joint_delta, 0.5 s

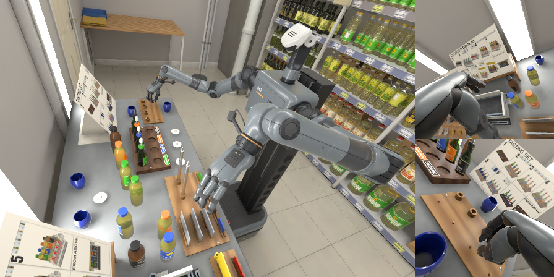R joints 16 42 26 69 57 -78 -48, 535 -599 54, 1 0 -100, 94 33 0, 5, tips 16 37 123, 25 59 124, 6 58 124, -13 41 59. L joints 66 99 -45 98 -99 79 -136, 558 377 378, 0 0 -100, -91 -42 0, 96, tips 17 13 122, 29 -106 123, 6 -107 125, -18 -107 121. Torso joints 685. Base. Camera 769 637 815, -39 -66 -64, -91 37 17

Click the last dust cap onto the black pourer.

R527472454653447438660495t503518493i499490496m500492496r500501498 L500500500500500499500500 B500500500
